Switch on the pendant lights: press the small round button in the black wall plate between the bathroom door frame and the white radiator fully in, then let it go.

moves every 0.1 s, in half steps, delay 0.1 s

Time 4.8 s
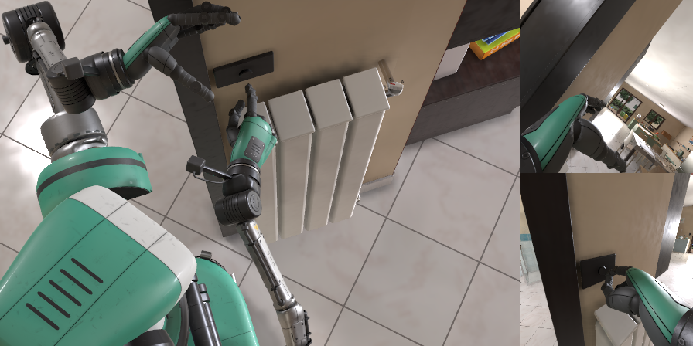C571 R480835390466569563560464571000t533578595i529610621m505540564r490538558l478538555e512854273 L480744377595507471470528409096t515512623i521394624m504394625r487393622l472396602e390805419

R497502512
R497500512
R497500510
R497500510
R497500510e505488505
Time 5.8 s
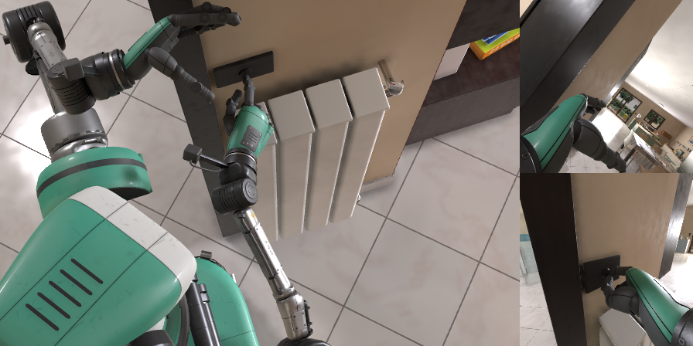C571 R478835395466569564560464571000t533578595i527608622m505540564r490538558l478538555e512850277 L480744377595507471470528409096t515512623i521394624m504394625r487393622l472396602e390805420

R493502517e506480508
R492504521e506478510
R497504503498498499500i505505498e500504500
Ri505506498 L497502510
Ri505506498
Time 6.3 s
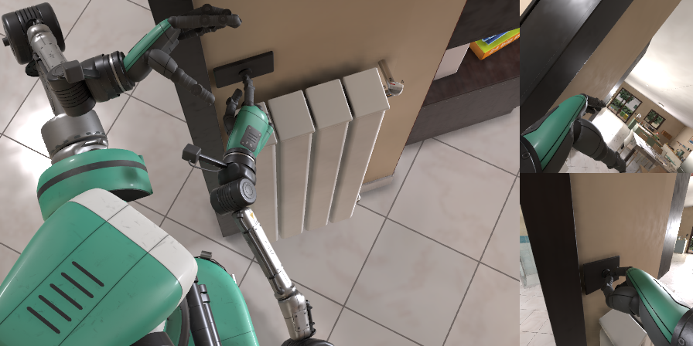C571 R479835395467568565561463570000t533578595i527607622m505540564r490538558l478538555e514847277 L480744376595507471470528409096t515512623i521394624m504394625r487393622l472396602e390805419

hold
Ri506507497
L499500504
R497502503498496499500
R501500488i505508497
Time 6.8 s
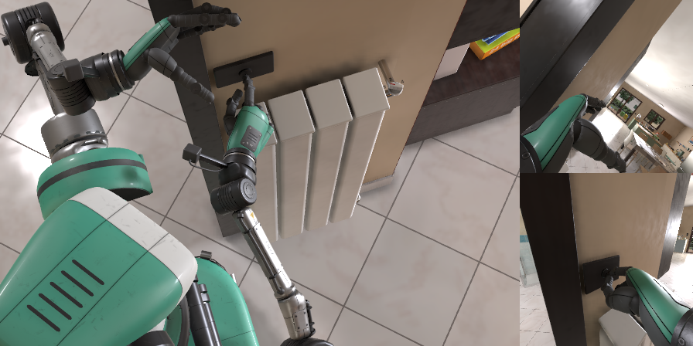C571 R479835395467569565561464570000t533578595i528607622m505540564r490538558l478538555e514848277 L480744376595507471470528409096t515512623i521394624m504394625r487393622l472396602e390805419

R511496470
R521490448i503505498 L500500500
R531482434i498498501
R537476429i496496502
R538472432i496495502e521484433
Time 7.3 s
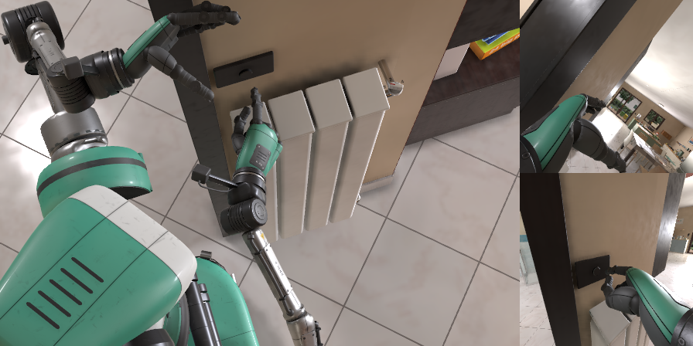C571 R484832383466569564560464571000t533578595i532614620m505540564r490538558l478538555e517849267 L480744377595507471470528409096t515512623i521394624m504394625r487393622l472396602e390805419

R536470438e520478435
R532470445
R524478459
R515484475
R507492490
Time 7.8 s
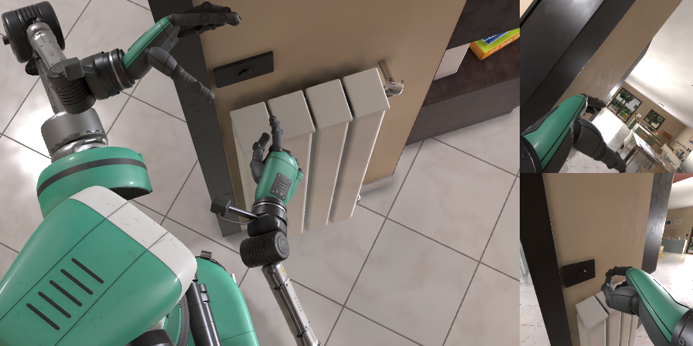C571 R492826369466569564560464571000t533578595i529610621m505540564r490538558l478538555e521845252 L480744377595507471470528409096t515512623i521394624m504394625r487393622l472396602e390805419

hold
hold
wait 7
R501500498
hold
hold
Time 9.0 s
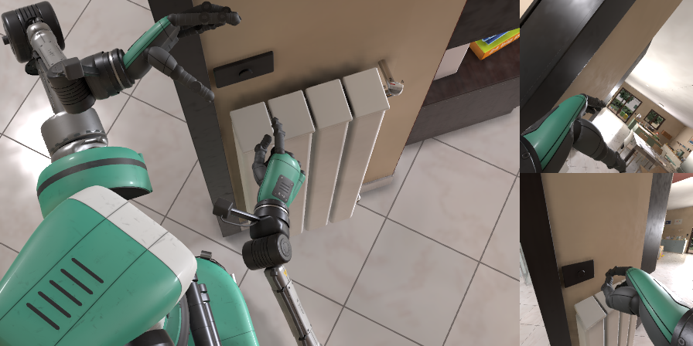C571 R493825368466569564560464571000t533578595i529610621m505540564r490538558l478538555e521844250 L480744377595507471470528409096t515512623i521394624m504394625r487393622l472396602e390805419

hold
hold
hold
hold
hold
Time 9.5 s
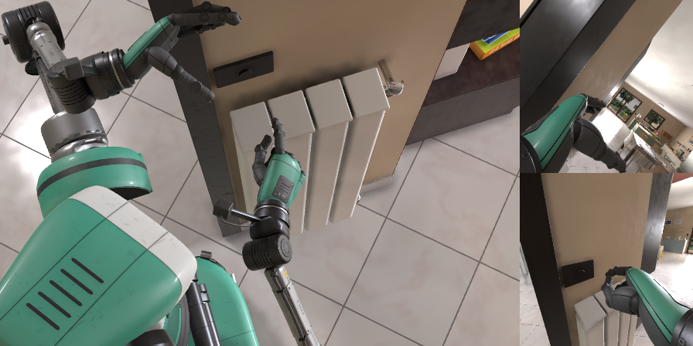C571 R493825368466569564560464571000t533578595i529610621m505540564r490538558l478538555e521844250 L480744377595507471470528409096t515512623i521394624m504394625r487393622l472396602e390805419

done
